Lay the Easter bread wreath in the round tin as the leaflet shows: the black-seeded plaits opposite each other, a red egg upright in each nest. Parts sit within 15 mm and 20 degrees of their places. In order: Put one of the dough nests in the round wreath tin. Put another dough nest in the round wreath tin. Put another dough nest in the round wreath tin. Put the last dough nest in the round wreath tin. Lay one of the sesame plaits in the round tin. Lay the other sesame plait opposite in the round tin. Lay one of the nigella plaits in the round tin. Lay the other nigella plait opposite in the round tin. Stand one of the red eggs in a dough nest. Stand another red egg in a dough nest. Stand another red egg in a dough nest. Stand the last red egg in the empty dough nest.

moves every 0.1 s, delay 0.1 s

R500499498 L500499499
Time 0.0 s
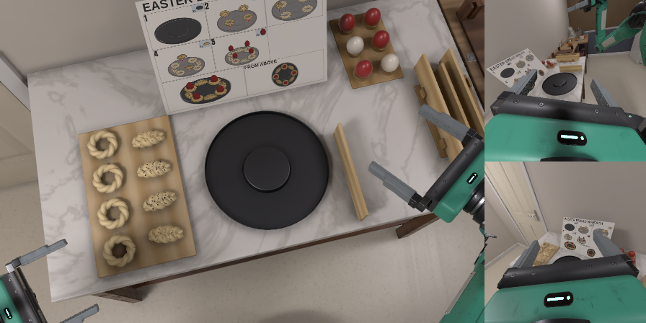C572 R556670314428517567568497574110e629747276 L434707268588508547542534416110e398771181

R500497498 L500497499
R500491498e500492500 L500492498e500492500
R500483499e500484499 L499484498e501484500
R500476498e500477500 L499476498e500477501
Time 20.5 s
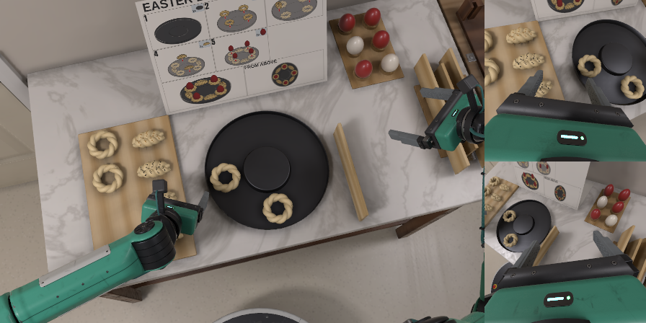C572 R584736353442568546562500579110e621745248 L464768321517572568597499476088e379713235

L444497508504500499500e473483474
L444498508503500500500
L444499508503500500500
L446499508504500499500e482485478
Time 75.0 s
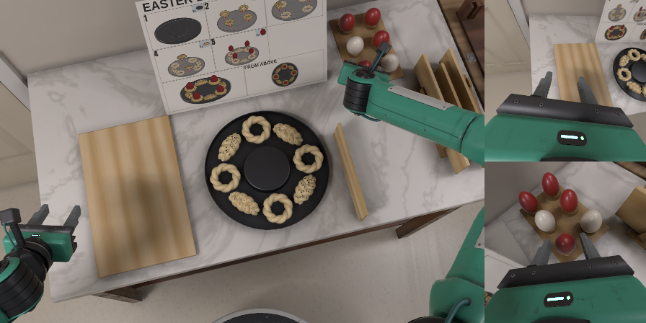C572 R575779404523569568595500468059e620693310 L411737303503568573600500496052e350676194

hold
hold
hold
R500497499
R500491498
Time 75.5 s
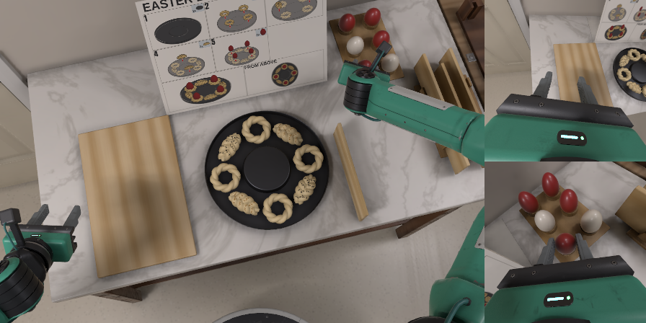C572 R575779404523570568595500468042e620693310 L411737303503568573600500496052e350676194

R499484498
R492479495
R484476489500501500500
R474477477500502500500
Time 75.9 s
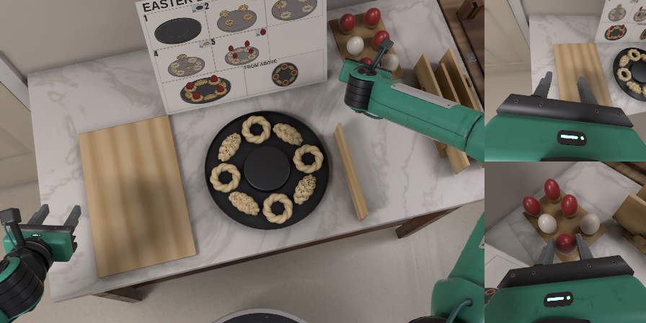C572 R573772403523570568595500468042e622691309 L411737303503568573600500496052e350676194

R468479466500503500500
R464483458500504500500e495500504
R464487454500504500500e491503506
R465491452500504500500e488506507
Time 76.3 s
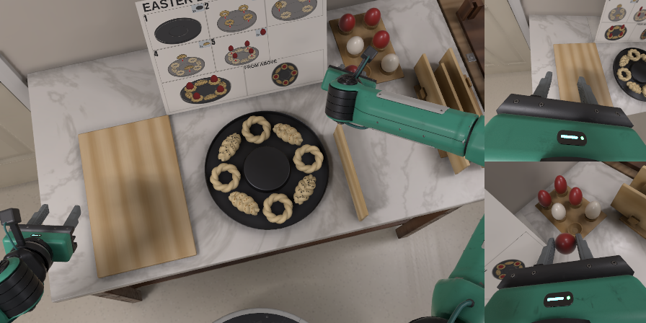C572 R560765388526570567593500464042e621690310 L411737303503568573600500496052e350676194

R466494451500505500500e486509508
R467497450500505500500
R469501449500504500500
R472507449500504500500
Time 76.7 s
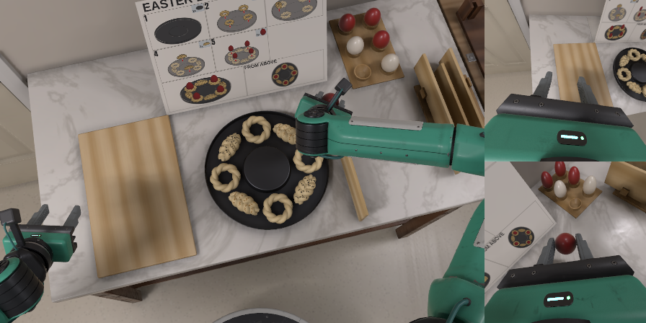C572 R546762368530570565591501458042e615695312 L411737303503568573600500496052e350676194

R476512450500504499500
R485517457500503499500
R493519467500502500500e487511503
R500517480e491502504
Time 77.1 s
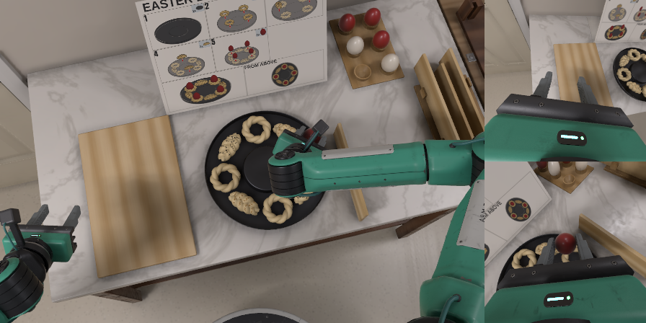C572 R538768349533569564589500454042e609703314 L411737303503568573600500496052e350676194

R502511490500501500500e494499504
R503506496e498499502
hold
hold
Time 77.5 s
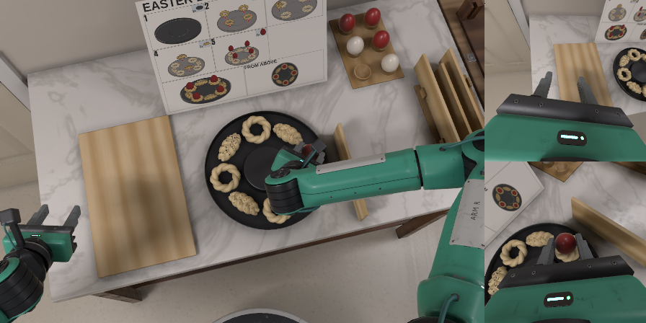C572 R539772345534569563588500453042e607702315 L411737303503568573600500496052e350676194

hold
R500503499
R500508500
R500511500
R500511499
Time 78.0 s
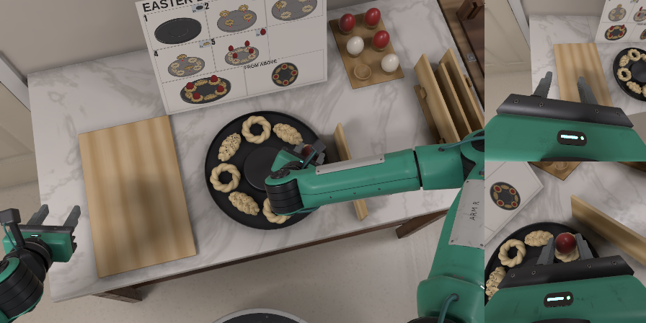C572 R539775345534569563588500453042e607704314 L411737303503568573600500496052e350676194

R500508498
R500505499500500500514
hold
hold
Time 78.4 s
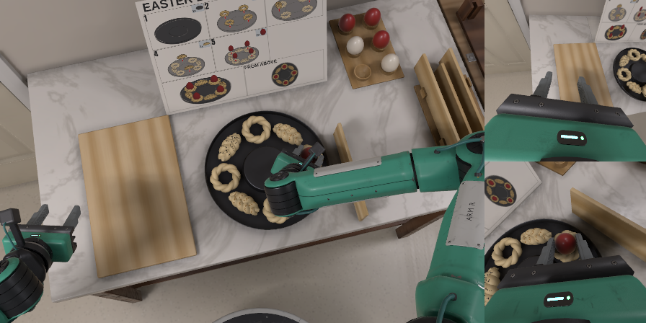C572 R538778345534569563588500453056e606705314 L411737303503568573600500496052e350676194

hold
R500498499
R500492499
R501484500
R504475506500499500500
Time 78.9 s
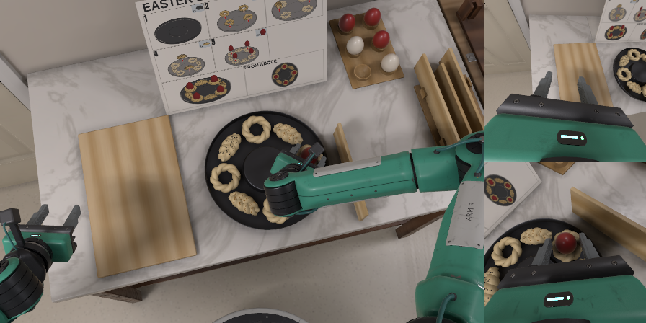C572 R538776345534570563588500453056e607704314 L411737303503568573600500496052e350676194

R507469514500497500500
R513469527500495501500
R519473538499493501500e524471495
R524479546499491500500e526471492
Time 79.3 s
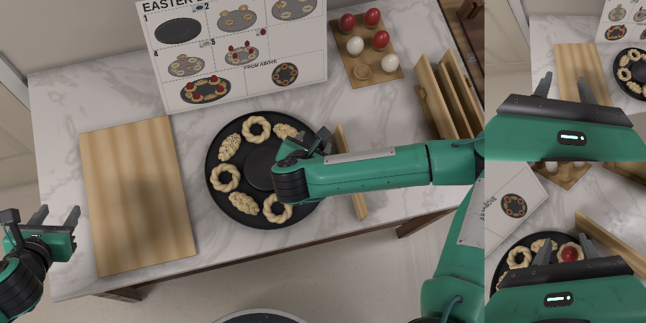C572 R542765353530570565590500457056e615694313 L411737303503568573600500496052e350676194

R525484548499490500503e524476490
R526488548499490501500e521481489
R526490548499490501500
R527493547499490501500
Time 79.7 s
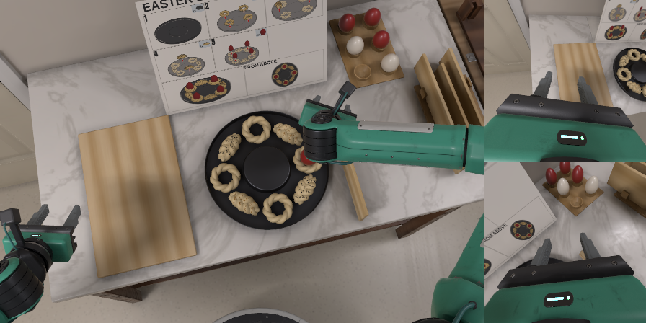C572 R552759374521571567596500471059e624685309 L411737303503568573600500496052e350676194

R527496546499490500500
R529498546499490500500
R529500546499490501500
R530502545500491501500e500495501
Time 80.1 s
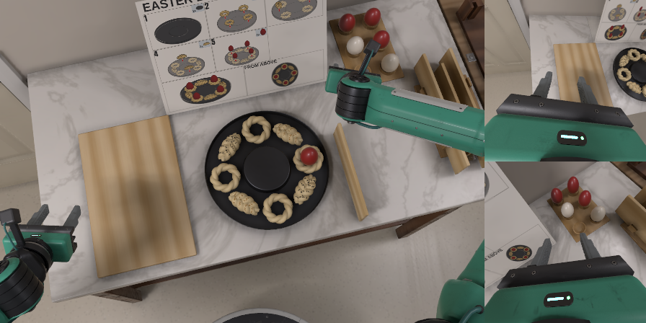C572 R564758394511573568599500485059e628682306 L411737303503568573600500496052e350676194

R532504544500490500500
R532506542499490500500
R532508538499491500500
R529509531499492500500
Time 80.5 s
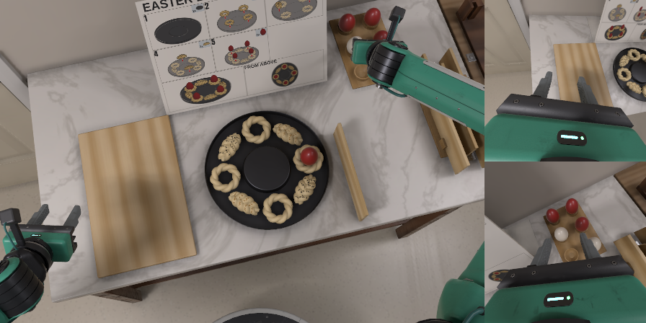C572 R577760414501574567600500499059e626682308 L411737303503568573600500496052e350676194

R524509523500494500500
R517507514500496500500
R512505507
R505502502500499500500
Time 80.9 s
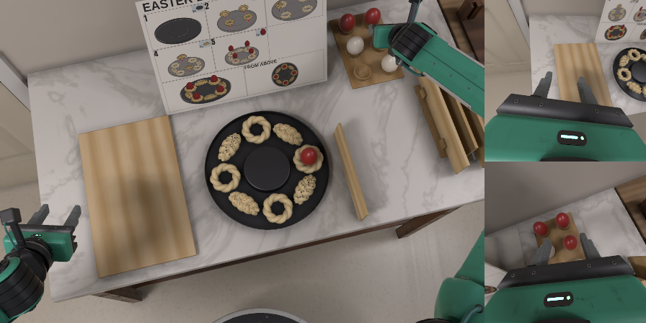C572 R586764423495574567600500507059e624683309 L411737303503568573600500496052e350676194

hold
hold
hold
hold
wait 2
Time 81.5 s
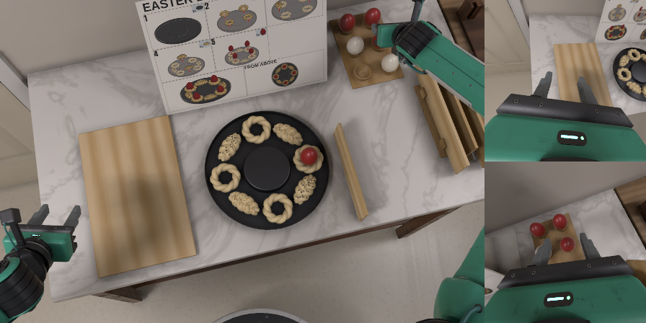C572 R587765423495574567600500507059e624683309 L411737303503568573600500496052e350676194

R499498498
hold
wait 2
R499504499
R499511500e492503505
